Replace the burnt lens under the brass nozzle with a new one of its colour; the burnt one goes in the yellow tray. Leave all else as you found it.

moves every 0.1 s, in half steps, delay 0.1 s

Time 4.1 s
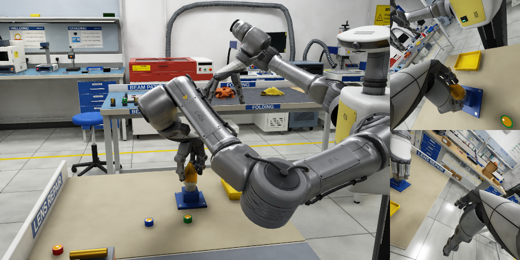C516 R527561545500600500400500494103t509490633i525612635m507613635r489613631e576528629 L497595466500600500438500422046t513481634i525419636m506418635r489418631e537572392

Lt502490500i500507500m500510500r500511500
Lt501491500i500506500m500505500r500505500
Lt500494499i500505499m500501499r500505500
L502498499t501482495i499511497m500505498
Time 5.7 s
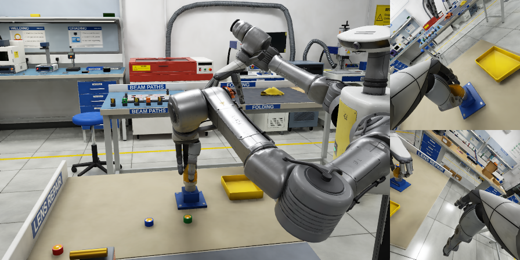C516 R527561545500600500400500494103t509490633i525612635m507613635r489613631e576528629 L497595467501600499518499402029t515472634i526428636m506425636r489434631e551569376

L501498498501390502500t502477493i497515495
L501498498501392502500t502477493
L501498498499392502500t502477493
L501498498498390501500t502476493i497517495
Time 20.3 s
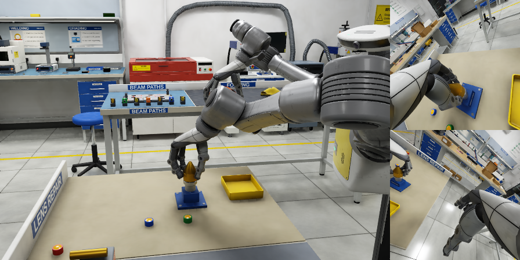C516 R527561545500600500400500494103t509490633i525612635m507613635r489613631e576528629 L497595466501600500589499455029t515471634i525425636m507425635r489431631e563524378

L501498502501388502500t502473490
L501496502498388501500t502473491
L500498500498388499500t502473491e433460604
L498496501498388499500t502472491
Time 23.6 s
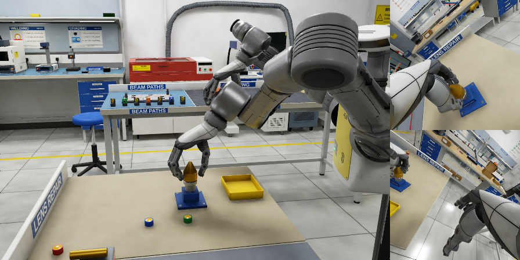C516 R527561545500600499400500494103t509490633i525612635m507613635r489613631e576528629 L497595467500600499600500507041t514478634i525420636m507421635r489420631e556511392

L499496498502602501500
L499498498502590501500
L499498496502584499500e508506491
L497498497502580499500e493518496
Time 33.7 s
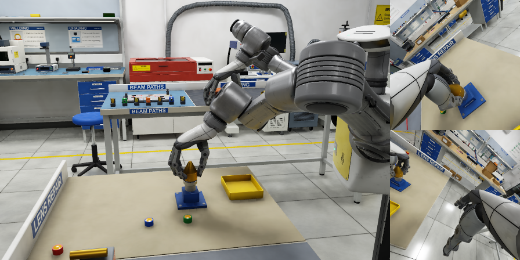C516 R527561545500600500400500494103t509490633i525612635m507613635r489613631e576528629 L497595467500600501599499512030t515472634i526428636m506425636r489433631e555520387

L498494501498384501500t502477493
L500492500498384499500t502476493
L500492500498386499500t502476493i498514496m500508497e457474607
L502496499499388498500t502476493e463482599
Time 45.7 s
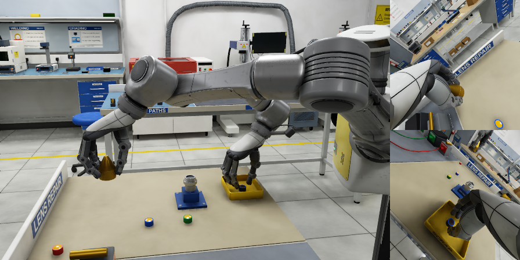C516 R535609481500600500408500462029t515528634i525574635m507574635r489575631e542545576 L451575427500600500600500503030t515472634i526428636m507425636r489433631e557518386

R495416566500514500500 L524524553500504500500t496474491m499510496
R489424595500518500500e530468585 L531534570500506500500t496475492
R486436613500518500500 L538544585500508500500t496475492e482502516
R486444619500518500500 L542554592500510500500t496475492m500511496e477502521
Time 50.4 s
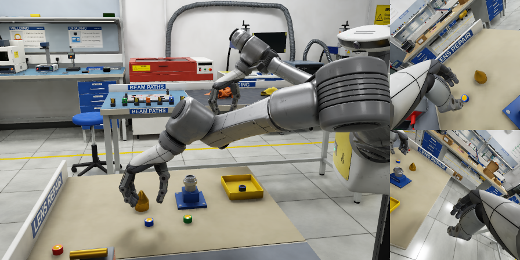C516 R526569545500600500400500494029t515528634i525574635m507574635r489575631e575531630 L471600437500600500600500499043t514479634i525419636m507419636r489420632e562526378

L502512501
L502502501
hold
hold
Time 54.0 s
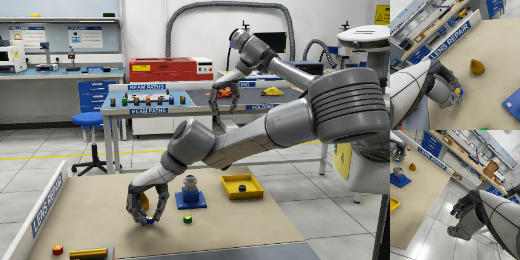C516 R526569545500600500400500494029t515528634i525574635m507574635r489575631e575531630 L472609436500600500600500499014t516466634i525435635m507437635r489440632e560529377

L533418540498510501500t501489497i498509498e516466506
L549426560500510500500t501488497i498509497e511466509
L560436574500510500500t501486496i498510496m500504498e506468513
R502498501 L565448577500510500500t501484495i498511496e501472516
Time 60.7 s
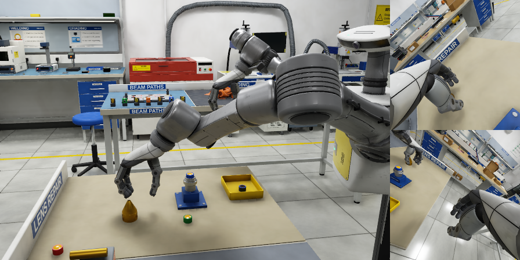C516 R526569545500600500400500494029t515528634i525574635m507574635r489575631e575531630 L464605456500600500599500490046t514480634i525418636m507418635r489417632e548526391

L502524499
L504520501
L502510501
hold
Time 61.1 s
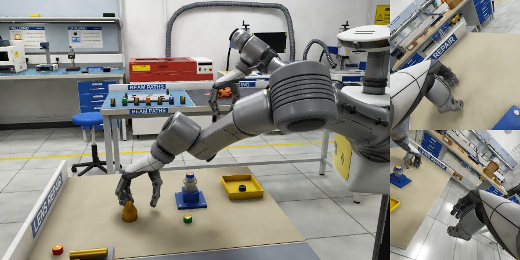C516 R526569545500600500400500494029t515528634i525574635m507574635r489575631e575531630 L464611456500600500599500490046t514480634i525418636m507418635r489417632e546528391

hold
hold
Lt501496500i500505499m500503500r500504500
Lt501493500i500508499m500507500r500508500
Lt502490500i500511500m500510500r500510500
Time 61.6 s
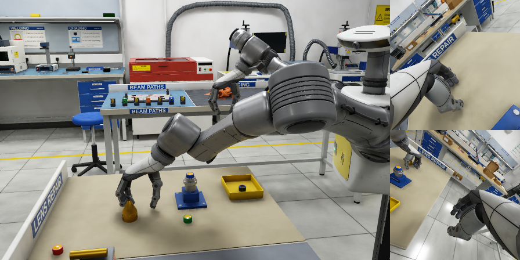C516 R526569545500600500400500494029t515528634i525574635m507574635r489575631e575531630 L464612456500600500599500490042t514478634i525420635m507419635r489419632e546529391

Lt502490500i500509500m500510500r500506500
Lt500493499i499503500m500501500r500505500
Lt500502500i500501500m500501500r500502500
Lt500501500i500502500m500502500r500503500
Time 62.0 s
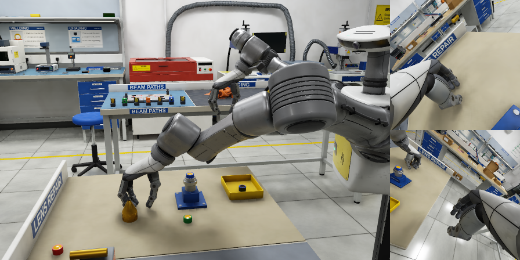C516 R526569545500600500400500494029t515528634i525574635m507574635r489575631e575531630 L464612456500600500599500490023t516468634i525429635m507428635r489428632e546529391

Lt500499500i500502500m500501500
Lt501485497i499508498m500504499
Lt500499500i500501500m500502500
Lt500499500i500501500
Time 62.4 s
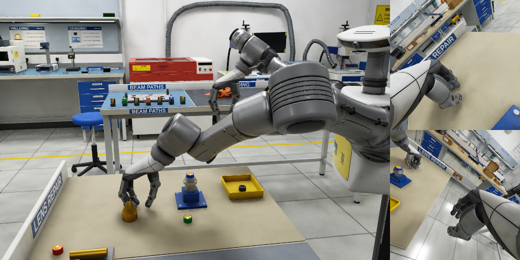C516 R526569545500600500400500493029t515528634i525574635m507574635r489575631e575531630 L464612456500600500599500490019t516466633i525433635m507430635r489430632e546529391

Lt500494498i500504499m500503499
L502490501t499503501i500498500m500499500
L502478501i500497501m500499501
L502460501500484500500m500498501
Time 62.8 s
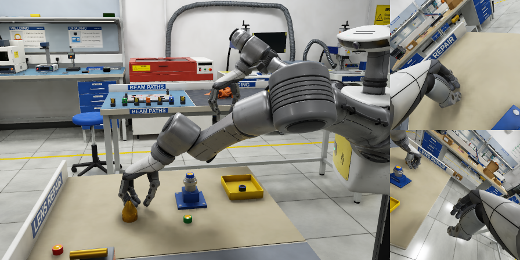C516 R526569545500600500400500494029t515528634i525574635m507574635r489575631e575531630 L464611456500600500599500490014t516463633i525434634m507432635r489430632e546529391

L502438499500460500500
L502424501500438500500e491456540
L505418503500424500500e486448557
L514422506498418501500e483448568
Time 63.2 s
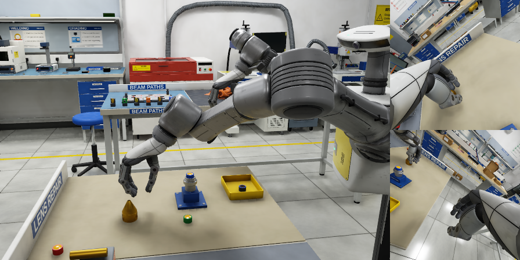C516 R526569545500600500400500494029t515528634i525574635m507574635r489575631e575531630 L464599456500600501598500520020t516468634i525431636m507431635r489430632e547523394

L528430510498416499500e482452572
L542444515498416499500e481456577
L554460519498416499500e481460577
L563474521498418499500e481468577
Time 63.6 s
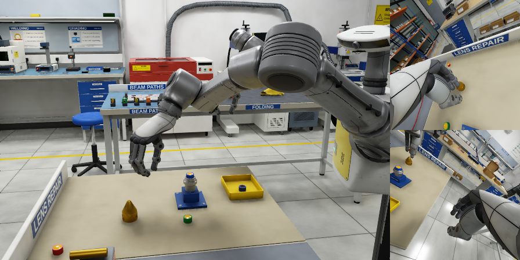C516 R526569545500600500400500494029t515528634i525574635m507574635r489575631e575531630 L470587458500600501570499571020t516468634i525431636m507431635r489430632e544513406

L565480522498418499500e485472575
L568482524498416499500e488476572
L571484522498416499500e495468575
L574492524499418496500e503460579
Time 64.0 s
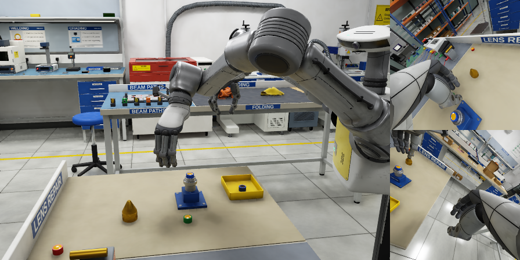C516 R526569545500600500400500494029t515528634i525574635m507574635r489575631e575531630 L483583463499600501520500598020t516468634i525431636m507431635r489430632e542507419

L574506524499418496500e509458585
L556522519499432498500e512462590
L530534510499456498500e511472584
L511530501499478498500e502486562
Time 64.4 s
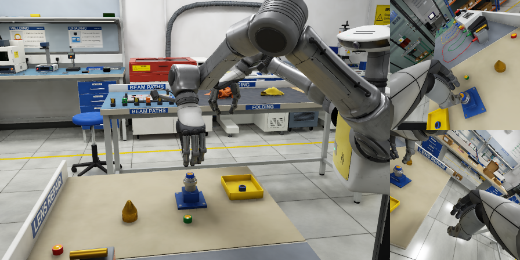C516 R526569545500600500400500494029t515528634i525574635m507574635r489575631e575531630 L495586467500600500470500595020t516468634i525431636m507431635r489430632e545498435

Le497498532
L501502498500498500500
hold
hold
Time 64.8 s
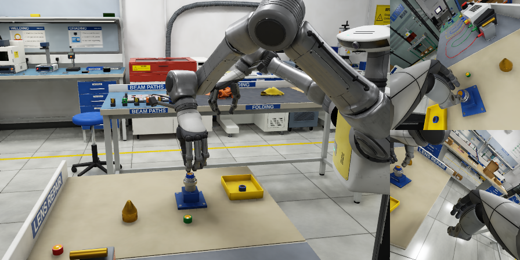C516 R526569545500600500400500493029t515528634i525574635m507574635r489575631e575531630 L496589467500600500464500593020t516468634i525431636m507431635r489430632e546495442

L499484498500510500500t499503500i500496500m500497500r500497500
L491472492500522500500t499507500i500493500m500493500r500493500
L468472478500542500500t498509500i500490500m500490500r500490500
L447484464500560500500t498510500i500490500m500490500r500490500
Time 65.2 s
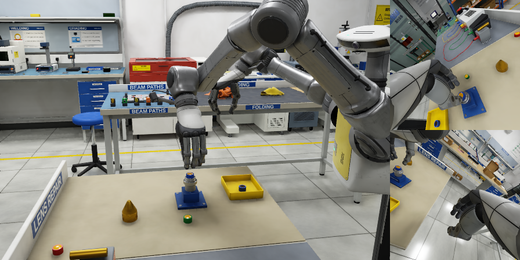C516 R526569545500600500400500494029t515528634i525574635m507574635r489575631e575531630 L494585466500600500473500596030t515472634i525426636m507426635r489426632e547494441

L432498456500570500500e491524436
L430508454501576502500e485538415
L432512456501578502500e484554398
L434512455501578502500e494552402
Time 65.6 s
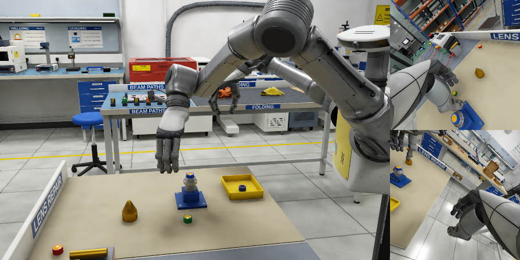C516 R526569545500600500400500493029t515528634i525574635m507574635r489575631e575531630 L481585458501600500523500597046t513480634i525418636m507418635r489418632e546498428

L432512454501578504500e500550410
L430514456501576504500e502558410
L430522456501568504500e499562421
L437530456501556502500
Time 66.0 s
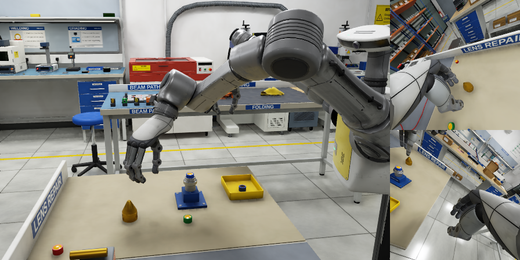C516 R526569545500600500400500494029t515528634i525574635m507574635r489575631e575531630 L466588449501600499569500572046t513481634i525418636m507418635r489417632e546508409

L458532471501534502500
L481532487
L497520497
hold
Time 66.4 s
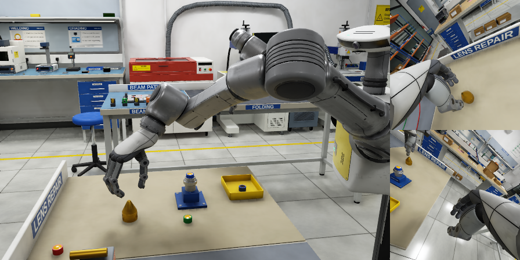C516 R526569545500600500400500494029t515528634i525574635m507574635r489575631e575531630 L459595443501600499582500557046t513481634i525418636m507418635r489417632e545516401

L502500501
hold
hold
hold
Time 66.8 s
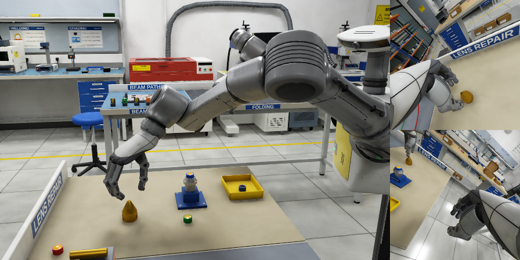C516 R526569545500600500400500493029t515528634i525574635m507574635r489575631e575531630 L459595443500600500582500557046t513481634i525418636m507418635r489417632e545516401

L501514502
L499532504
L499550504
L499558502e479526508
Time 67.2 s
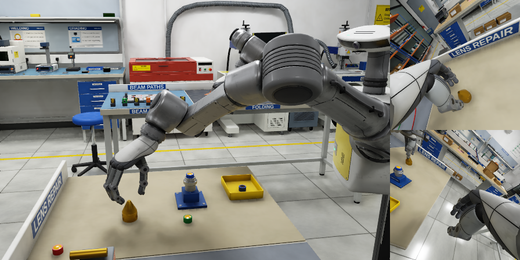C516 R526569545500600500400500494029t515528634i525574635m507574635r489575631e575531630 L458599444500600500582500557046t513481634i525418636m507418635r489417632e544518402

L502552499e483522507
L502536499e487516506
L504524501
L502518501
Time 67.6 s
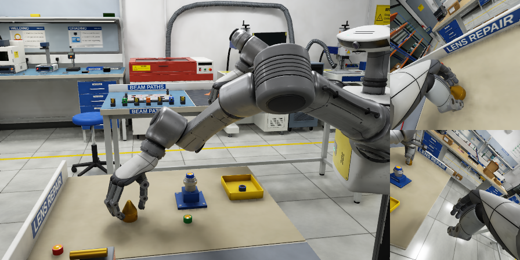C516 R526569545500600500400500493029t515528634i525574635m507574635r489575631e575531630 L458610444500600500582500557046t513481634i525418636m507418635r489417632e541522403

hold
L502502499
L502498499
hold
Lt501497500i500502500m500502500r500502500
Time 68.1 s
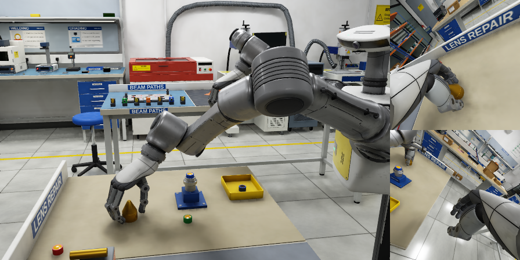C516 R526569545500600500400500494029t515528634i525574635m507574635r489575631e575531630 L458612444500600500582500557046t513481634i525418636m507418635r489417632e540523403

Lt501493500i500506500m500506500r500506500
Lt502490500i500509500m500509500r500509500
Lt502490500i500510500m500510500r500511500
Lt500499500i500506500m500500499r500506500
Lt500494499i500503499m500503499r500505499
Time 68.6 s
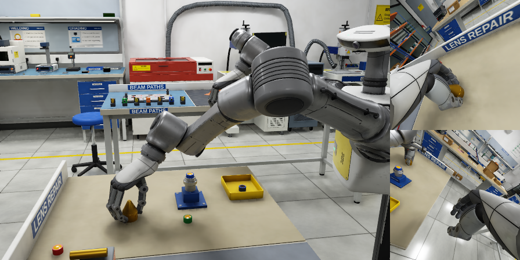C516 R526569545500600500400500494029t515528634i525574635m507574635r489575631e575531630 L458612444500600500582500557033t515474634i525425636m507424636r489425632e540523403

Lt502481494i499508497m500506497
Lt503475492i499511496m500508497
L502496501t502477493i499512497m499508498
L502486501t502478494i499513497m499510498
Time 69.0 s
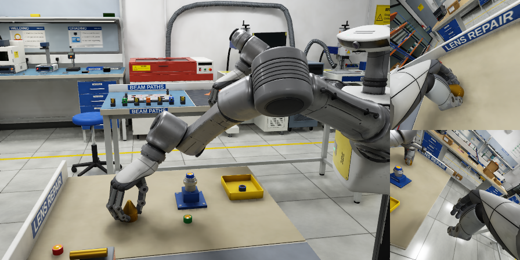C516 R526569545500600500400500494029t515528634i525574635m507574635r489575631e575531630 L458612444500600500582500557030t515472634i525427635m507424635r489431631e540523403

L502472501t502479494
L502448499501488502500t502479494i498513496m500510497
L502428501500474500500t502478494e503468524
L508404506500454500500t502475492i498514496m500511496e499454546
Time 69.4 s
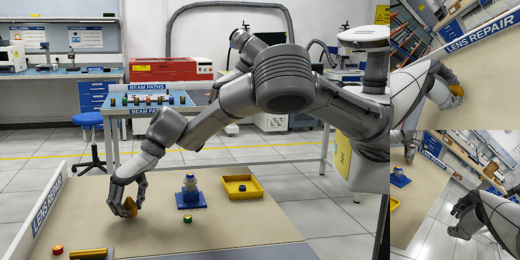C516 R526569545500600500400500494029t515528634i525574635m507574635r489575631e575531630 L458607444500600500581500559030t515471634i526427635m506424636r489431631e541521402

L521394515500438500500t503472491i498516495e497448561
L549410531500430500500t503469489i498517495m500512496e497452566
L576436546499426498500t503469489e495456573
L592460556498424499500t503469489
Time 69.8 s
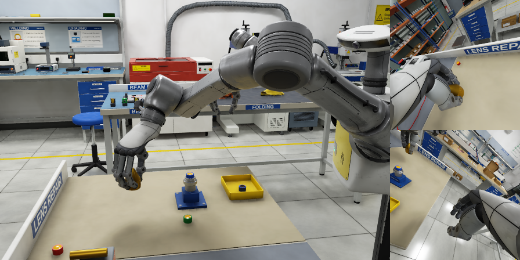C516 R526569545500600500400500494029t515528634i525574635m507574635r489575631e575531630 L462589447499600501552500585029t515471634i525428635m506424636r489431631e542511411

L597472559498422499500t503470490
L602480561499424496500t502471490
L604484561499426496500t502472491i498516495e506462575
L591502552499436496500t502473491i498515495m500511496e509462579
